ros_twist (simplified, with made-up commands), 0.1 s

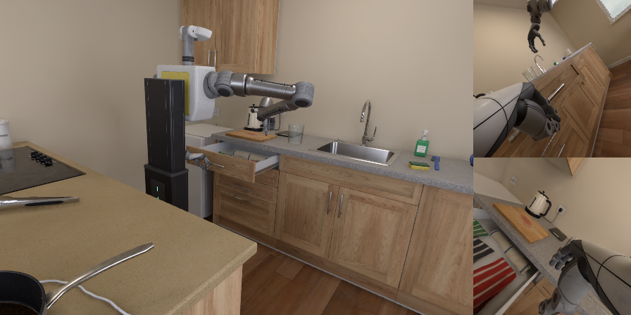R 547 -226 1054, 17 5 -98, 95 27 18, 71, tips 11 7 134, 25 94 136, 7 95 135, -11 95 131. L 320 109 767, 38 -36 -85, -61 60 -52, 0, tips 17 -44 134, 25 -55 135, 6 -54 135, -11 -53 130. Base. Camera -1046 -1164 1400, 77 57 -28, 61 -80 4

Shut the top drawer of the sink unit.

right_twist: {linear: {x: 0.000, y: 0.000, z: 0.000}, angular: {x: 0.00, y: 0.00, z: 0.00}}
right_gripper: {position: 0.071}
right_thumb: {thumb_x: 0.000, thumb_y: 0.000, thumb_z: 0.000}
right_index: {index_x: 0.000, index_y: 0.000, index_z: 0.000}
right_middle: {middle_x: 0.000, middle_y: 0.000, middle_z: 0.000}
right_ring: {ring_x: 0.000, ring_y: 0.000, ring_z: 0.000}
left_twist: {linear: {x: 0.038, y: -0.003, z: -0.003}, angular: {x: -0.01, y: -0.04, z: 0.04}}
left_gripper: {position: 0.000}
left_thumb: {thumb_x: 0.000, thumb_y: 0.000, thumb_z: 0.000}
left_index: {index_x: 0.000, index_y: 0.000, index_z: 0.000}
left_middle: {middle_x: 0.000, middle_y: 0.000, middle_z: 0.000}
left_ring: {ring_x: 0.000, ring_y: 0.000, ring_z: 0.000}
cmd_vel: {linear: {x: 0.000, y: 0.000}, angular: {z: 0.00}}
